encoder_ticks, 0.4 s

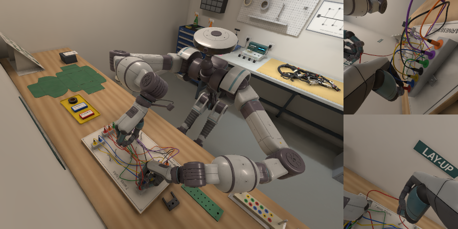R joints 131 22 -81 99 -125 91 -106, 802 80 254, 14 -1 -99, 99 0 14, 0, tips 24 51 134, 28 65 136, 9 56 78. L joints 99 59 -66 102 104 -37 -71, 823 189 81, 62 -20 -76, 1 97 -24, 0, tips 19 -49 152, 24 -70 155, 9 -56 79. Torso joints 353. Base. Camera 1007 428 777, -59 -45 -67, -67 73 11
3539,2295,1129,3176,630,3078,847,0,24,51,134,28,65,136,9,56,78,3173,2717,1298,3207,3230,1627,1241,0,19,-49,152,24,-70,155,9,-56,79,353,0,0,2048

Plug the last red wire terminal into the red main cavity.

3538,2293,1129,3173,630,3077,846,0,28,73,119,33,44,121,9,55,79,3165,2714,1301,3198,3236,1625,1228,0,23,-63,147,27,-50,148,9,-56,78,353,0,0,2048
